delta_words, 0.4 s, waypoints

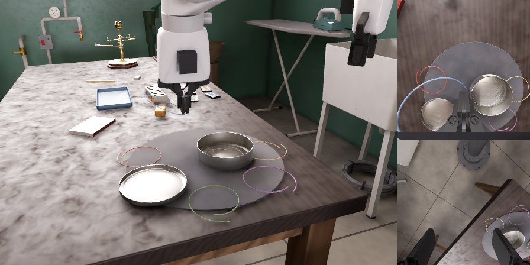R 342 132 668, 0 100 0, -59 0 -81, 89. L -34 211 622, -3 99 15, 98 0 20, 0. Camera 1155, -1 42 91, 100 1 0

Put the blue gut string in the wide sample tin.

R right 0 L right 59 down 6 near 20 cw 11
